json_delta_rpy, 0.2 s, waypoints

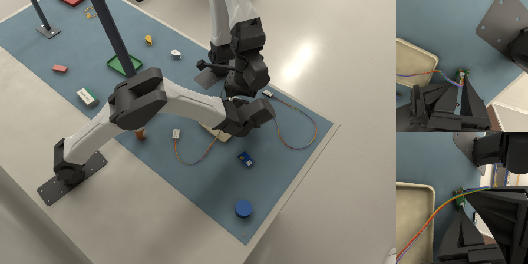R 209 231 16, -38 75 -54, -30 45 84, 0. L 173 226 33, 4 3 -100, -36 93 1, 9. Camera 570 -270 823, -39 35 -85, 68 73 -1

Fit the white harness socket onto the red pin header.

{"right": {"position": {"x": 0.2, "y": 0.4, "z": 0.4}, "rotation": {"roll": 0.3, "pitch": -0.1, "yaw": 0.0}, "grip": 0.01}, "left": {"position": {"x": -0.6, "y": -0.1, "z": 0.4}, "rotation": {"roll": -0.2, "pitch": 0.1, "yaw": 0.1}, "grip": 0.00}}
